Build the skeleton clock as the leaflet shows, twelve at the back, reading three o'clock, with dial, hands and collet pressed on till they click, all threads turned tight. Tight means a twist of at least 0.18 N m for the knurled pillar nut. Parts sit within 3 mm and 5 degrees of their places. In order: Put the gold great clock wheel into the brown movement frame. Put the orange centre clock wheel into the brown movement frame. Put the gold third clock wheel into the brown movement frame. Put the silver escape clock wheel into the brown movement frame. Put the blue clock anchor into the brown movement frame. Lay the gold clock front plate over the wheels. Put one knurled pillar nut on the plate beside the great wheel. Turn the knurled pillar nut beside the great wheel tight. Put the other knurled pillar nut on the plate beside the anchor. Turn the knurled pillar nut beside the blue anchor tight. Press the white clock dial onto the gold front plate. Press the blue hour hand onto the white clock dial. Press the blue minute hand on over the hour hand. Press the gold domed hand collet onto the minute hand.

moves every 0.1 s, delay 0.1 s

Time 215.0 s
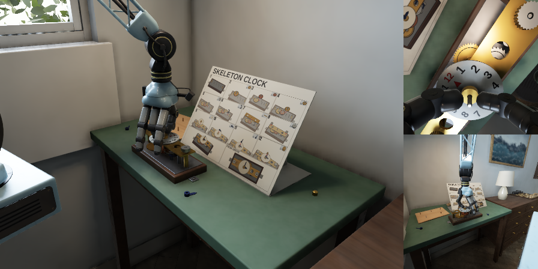C524 R470601478500600500462500407016t500479659i530595676m500517661r470595677e391453450

hold
hold
R500499500500498500500
R500500500500496500500
R500500499500494500500
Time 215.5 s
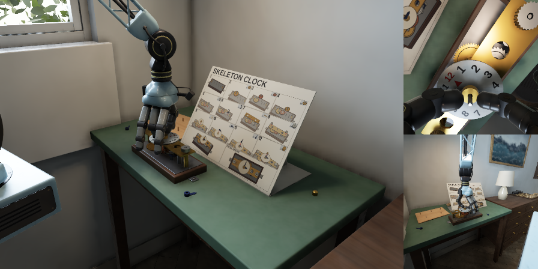C524 R470601479500600500464500407016t500479659i530595677m500518661r470595676e391453450

R500501499500493500500
R500501500500493500500
R500501500500493500500
hold
hold
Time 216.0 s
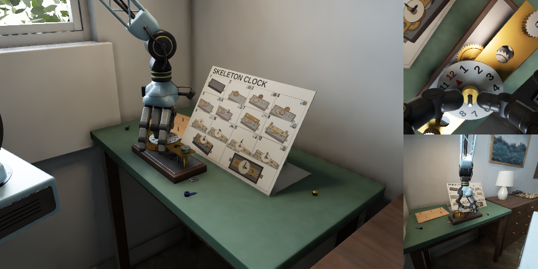C524 R471601479500600500475500403016t500479659i530595677m500518661r470595676e392452448

R500502500t500510494i500502499m500483490r500501500
R500503500t500516491i500503498m500475484r500503499
R500504500t500519489i500502499m500471480r500501500
R500504500500499500500i500500499r500499500
Ri500499501r500498501
R500503500i500499501
R500502500
R500500500
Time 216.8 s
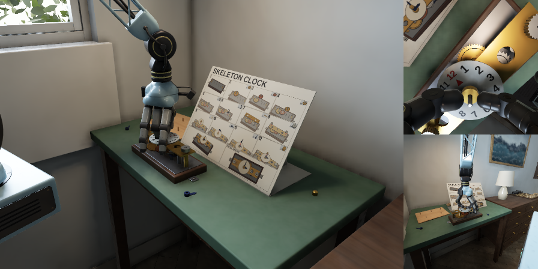C524 R471601479500600500475500403016t500479659i530596676m500518661r470595676e393452448

R500498500
R500497500
R500495499
R500493499
R500492500i500499500m500470478r500499500
R500491500
R500489500t500519487m500471479
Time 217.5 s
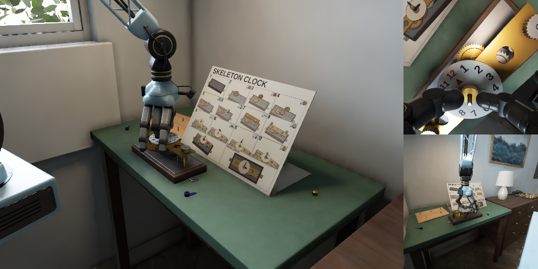C524 R471600479500600500475500403015t500479660i530595676m500517662r470594676e392451447

R500494500
R500499500
hold
hold
hold
R500501500500497500500
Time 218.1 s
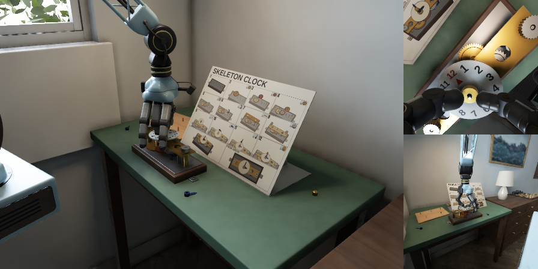C524 R471598478500600500476500403015t500479660i530594676m500517662r470594676e391450446

R500502500500493500500
R500502500500491500500
R500502500500492500500
R500501499500495500500
hold
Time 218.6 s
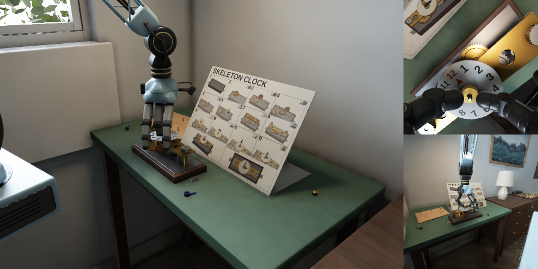C524 R471599479500600500488500401015t500479660i530594676m500517662r470594676e393450445

hold
R500502500t500518487m500474482
R500505500t500515489m500477485
R500506500t500514490m500480487
R500506500t500512491m500482489
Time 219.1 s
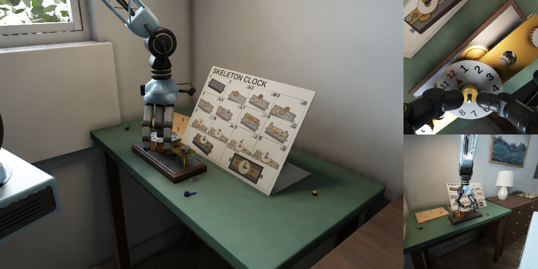C524 R471600478500600500488500401015t500479660i530594676m500517662r470594676e394451446

R500506500t500511493m500483490
R500508500m500484491
R500509500t500510494m500485492
R500511500t500509495
R500513499
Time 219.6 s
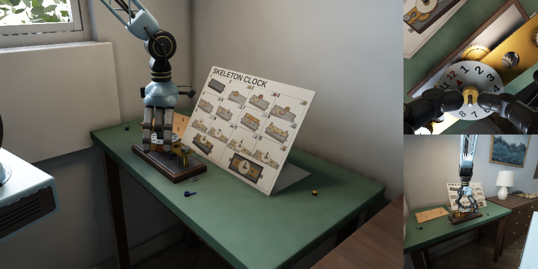C524 R471602479500600500488500401017t500479658i530594676m500519660r470594676e394451447

R500514499m500485494
Rt500509497m500485495
hold
R500508499
R500505499e499504505
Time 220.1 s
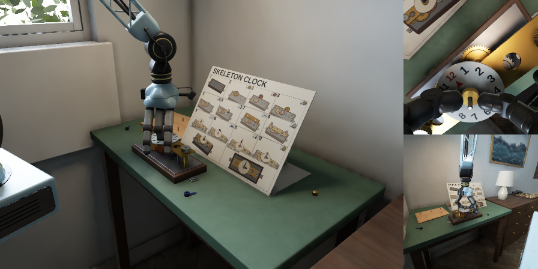C524 R471602479500600500488500401017t500478657i530594676m500519658r470594676e395451447

R500502499
R500500500
R500497500
R500495500
hold
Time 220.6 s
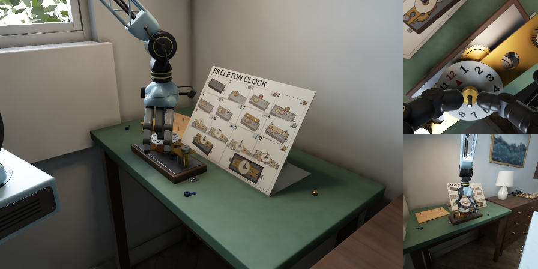C524 R471601478500600499488500401016t500479659i530594676m500517661r470594676e393451447

R500496500
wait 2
Rt500507496m500489494
Rt500502499m500496498
Rt500499500m500501500
hold
Rt500498500m500502500
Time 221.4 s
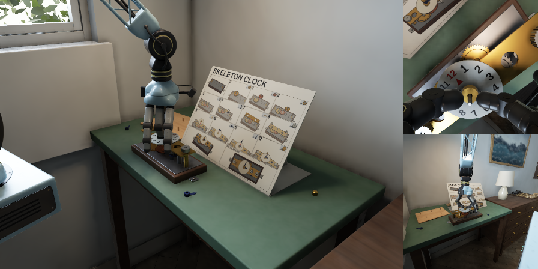C524 R471600479500600500488500401016t500479659i530594676m500517662r470594676e393451447

Rt500496499i500515492m500505499r500514493
Rt500495499i500517491m500506499r500517491
Rt500497499i500517490m500504499r500520488
Ri500516489r500517488
Ri500513490r500512491
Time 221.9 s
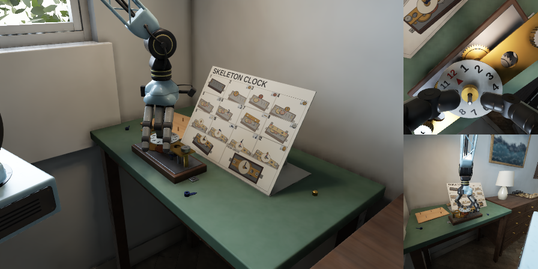C524 R471600479500600500488500401026t500474658i530612667m500523661r470613666e393451447

Ri500509493r500508494
R500499500
R500498500i500502498r500502498
R500492500
R501485498500499500500i500501499
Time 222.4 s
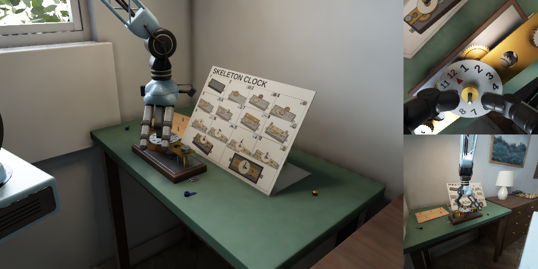C524 R471600479500600500488500401026t500474658i530624658m500523661r470624658e393450446

R507484489500494501500
R513487478500488501500
R518493467500481500500
R518496460500475500500
R518500458500472500500
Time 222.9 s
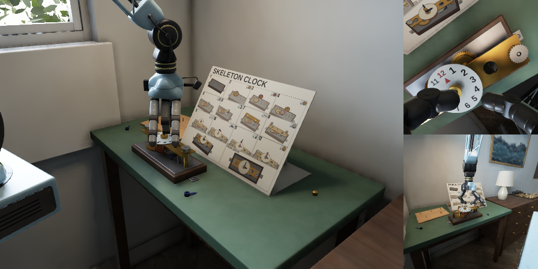C524 R476593468500600500511500401026t500474658i530625657m500523661r470624657e399444435

R517504459500472500500
R516508460500472500500
R515511462500472500500
R515515463500472500500
R514518465500473500500
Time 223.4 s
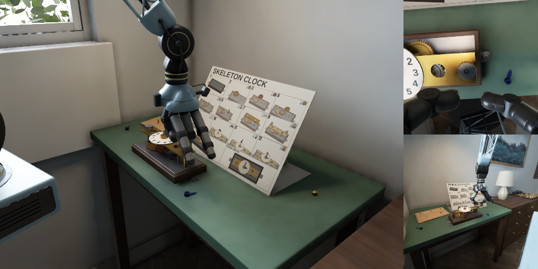C524 R485597446500600500560500420026t500474658i530625657m500523661r470625657e413442425

R512523468500475499500
R509527471500476499500
R506526476500480500500
R504523481500485500500
R502516488500491500500
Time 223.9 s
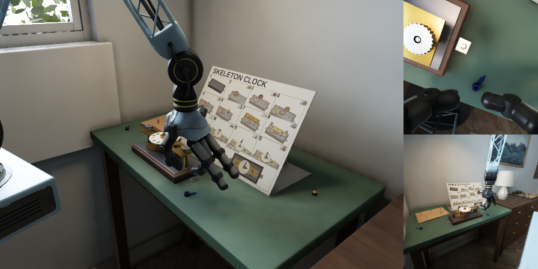C524 R491610431500600500588500453026t500474658i530625657m500523661r470625657e428445423

hold
hold
R500500500500500499500
R500500500
R500502500
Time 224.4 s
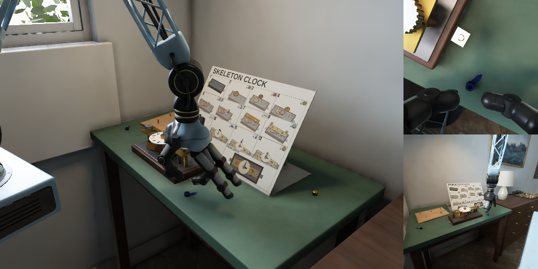C524 R491613429500600500591500458026t500474658i530625657m500523661r470625657e430446423

R499510498
R499517497
R499517497
R499512499
R499510499
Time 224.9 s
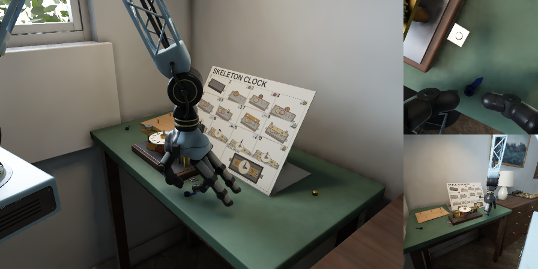C524 R491619428500600500591500458026t500474658i530625657m500523661r470625657e435449425

R500509500
hold
hold
hold
hold
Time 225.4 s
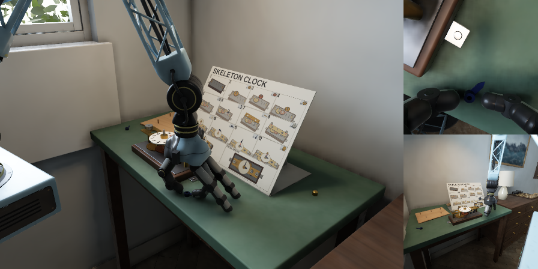C524 R490622428500600500591500458026t500474658i530625657m500523661r470625657e437450425

Rt500503500m500497500
Rt500505500m500494500
Rt500505500
Rt500504500m500494500
Rt500503500m500494500
Rt500503500m500494500
